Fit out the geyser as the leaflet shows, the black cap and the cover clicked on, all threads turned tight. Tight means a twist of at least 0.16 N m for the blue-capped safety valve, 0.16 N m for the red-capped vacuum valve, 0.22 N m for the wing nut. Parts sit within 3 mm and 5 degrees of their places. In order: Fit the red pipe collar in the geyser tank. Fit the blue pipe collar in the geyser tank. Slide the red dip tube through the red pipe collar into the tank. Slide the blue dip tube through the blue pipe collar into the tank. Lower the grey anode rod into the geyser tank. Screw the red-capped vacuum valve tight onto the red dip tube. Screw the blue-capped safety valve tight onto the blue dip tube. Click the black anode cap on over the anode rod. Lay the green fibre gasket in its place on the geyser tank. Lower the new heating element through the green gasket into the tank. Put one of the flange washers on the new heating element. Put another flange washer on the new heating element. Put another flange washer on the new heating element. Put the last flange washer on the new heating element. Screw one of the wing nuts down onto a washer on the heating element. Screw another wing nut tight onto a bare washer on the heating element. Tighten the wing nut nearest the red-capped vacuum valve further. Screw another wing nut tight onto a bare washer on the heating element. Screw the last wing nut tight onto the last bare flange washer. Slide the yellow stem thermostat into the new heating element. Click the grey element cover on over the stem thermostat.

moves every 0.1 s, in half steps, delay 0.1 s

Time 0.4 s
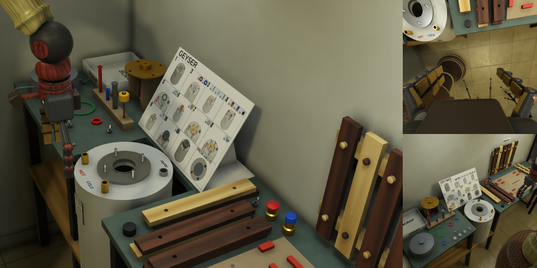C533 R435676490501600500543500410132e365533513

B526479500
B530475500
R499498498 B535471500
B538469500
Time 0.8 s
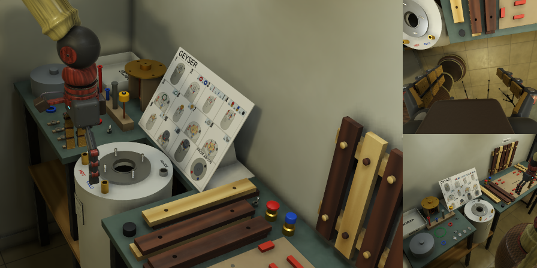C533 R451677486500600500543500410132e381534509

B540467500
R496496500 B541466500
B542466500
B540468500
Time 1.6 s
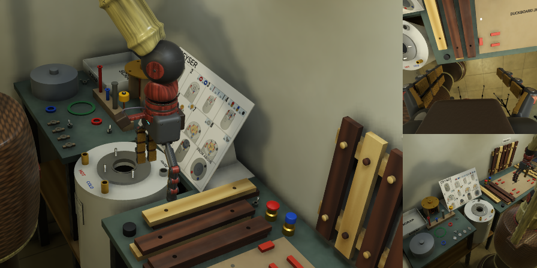C533 R490677477500600500543500410132e416533501

B518485500
B512490500
hold
hold
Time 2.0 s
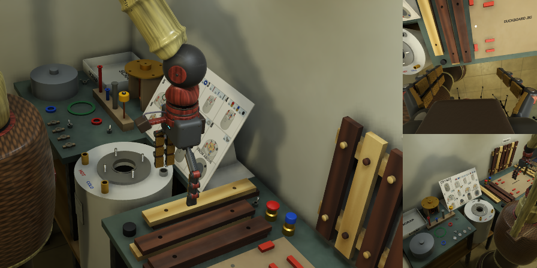C533 R498677475500600500543500410132e426533498

hold
hold
hold
hold
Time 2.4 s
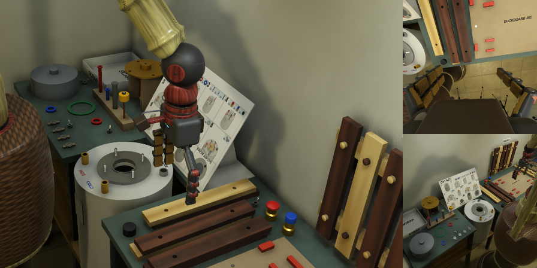C533 R498676475500600500543500410132e427533498

R498504501e504508500
R494516501e503522501
R492532503e503538501
R496544500e506548499
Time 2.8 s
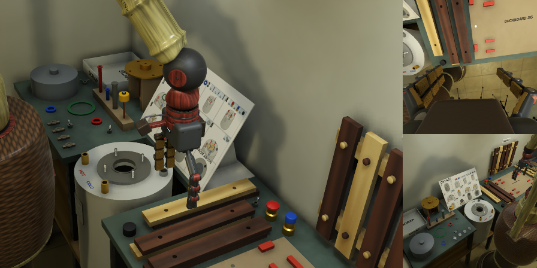C533 R498680475500600500543500410132e427535498

R498550501e511552498
R498548501e509550499
R498544501e506548499
R497538502e503544501
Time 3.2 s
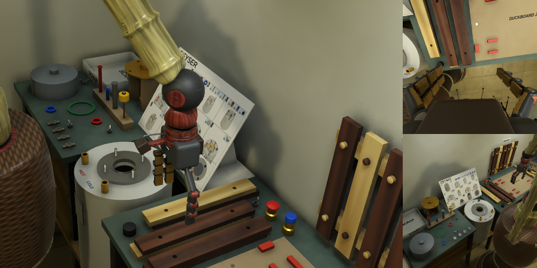C533 R498690475500600500543500410132e428545497

R496538500e504544500
R496536500e504544500
R498536501e504544500
R498534501e503542501
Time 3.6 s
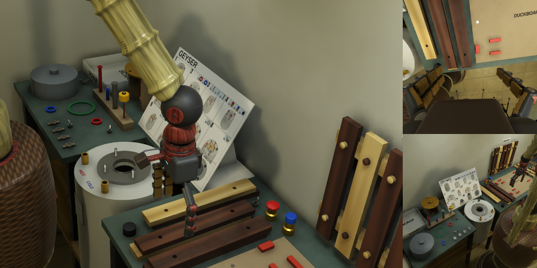C533 R498699475500600500543500410132e428554497

R497528502e498538501
R496514500e498526501
hold
hold
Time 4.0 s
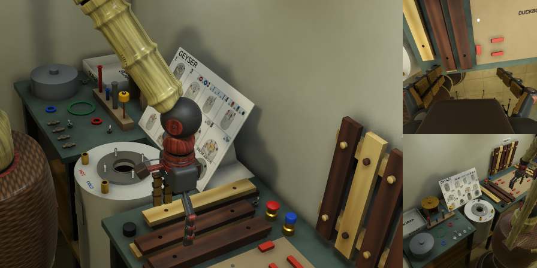C533 R498704475500600500543500410132e427561498

hold
R498498501
R498496501500500500460
R492490514500500500460
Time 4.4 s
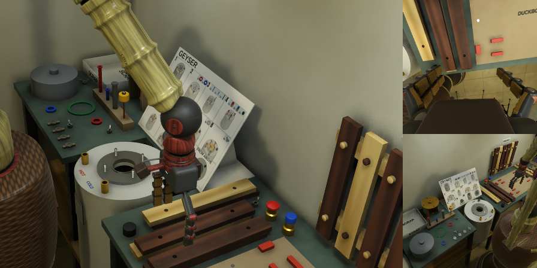C533 R498704475500600500543500410132e427561498

R483484529500500500460
R472484557
R462490583502500499460
R455498598502500499460
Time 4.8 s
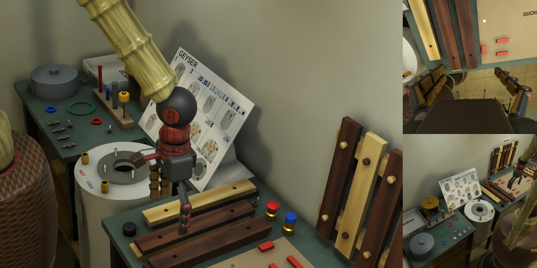C533 R493702486501600500543500410116e422558503

R453502602500500500460
R453506602501500502460
R454508604503500501460
R452510605503498501460
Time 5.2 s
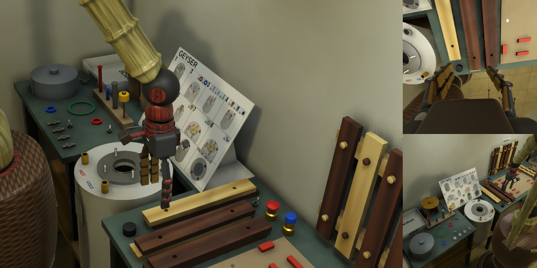C533 R485703505500600499543499410084e417556510

R452510605503500501468
R451510603
R451512603
R451512603
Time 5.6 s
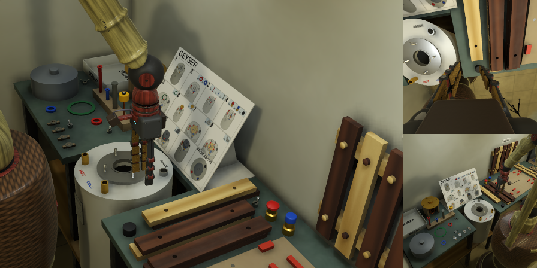C533 R475706527500600500543499410048e412554518

R454514604
R454514604
R454514604
R453514602
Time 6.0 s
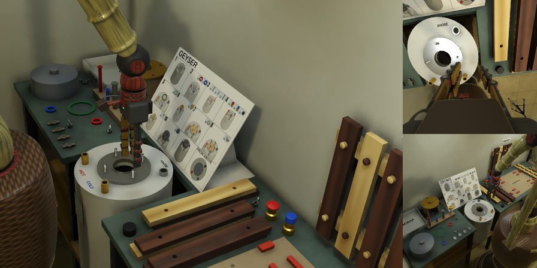C533 R465710552501600500543499410047e409555528

R453514602
R454514601
R456514603503498501500
R456514603
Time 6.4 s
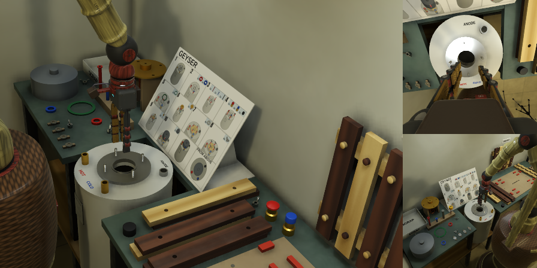C533 R456713571501600499543499410047e408556536

R454514604
R456514603
R456516603
R456516603
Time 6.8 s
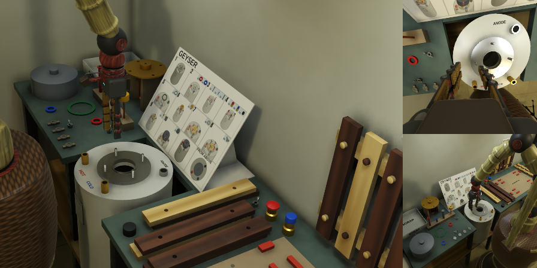C533 R447717593501600499543499410047e407560548

R456518603
R456520603
R456520603
R457522602
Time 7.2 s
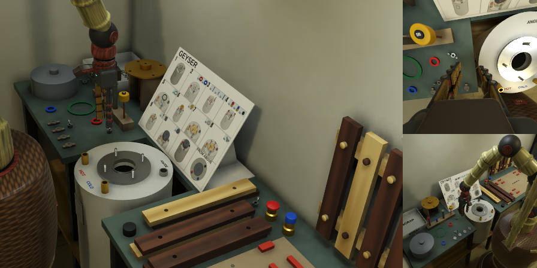C533 R436722617501600500543499410047e405567565

R456526600
R460530591501500502500
R466530578
R477526554
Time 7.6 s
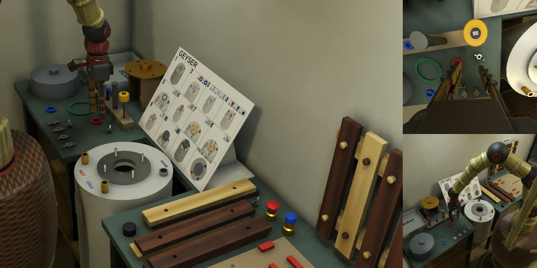C533 R428728637500600499543499410047e403575579

R487520532
R493514516
R497508507
R498504501
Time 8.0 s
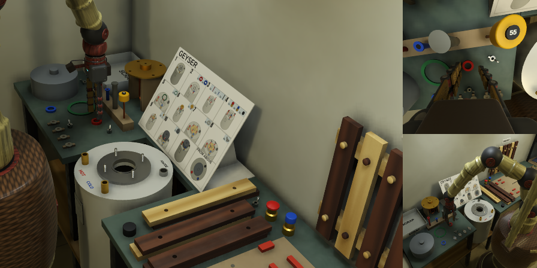C533 R426732642500600499543500410047e403578583

R500502500
R499500498
hold
hold
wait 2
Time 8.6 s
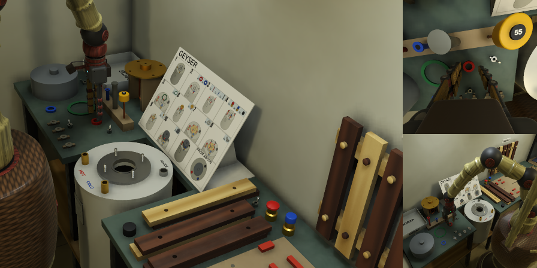C533 R426733642500600500543500410047e403579583

R500494496
R500492496
hold
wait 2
R496514500
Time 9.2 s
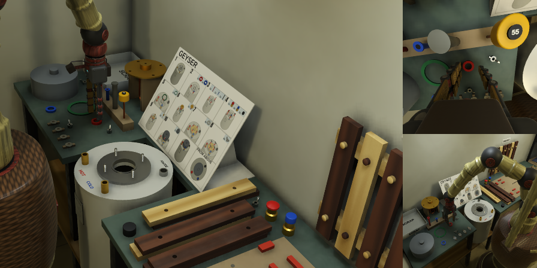C533 R426732642500600500543500410047e403579583

R493530504
R494534501
R497524499502500499500
R499510498
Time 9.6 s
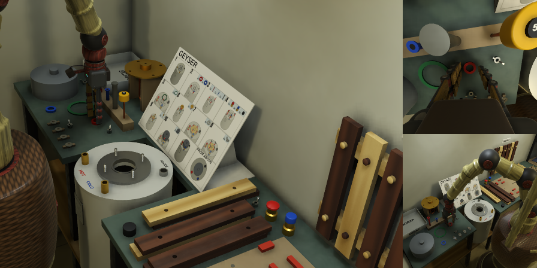C533 R425738643500600500543500410047e404582586

R500502496
hold
R498498497500500500484
R499496498
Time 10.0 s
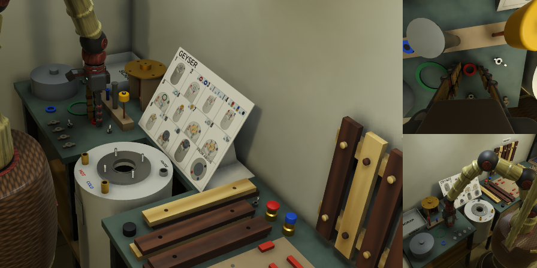C533 R425740642500600500543500410047e404583587

hold
hold
hold
hold
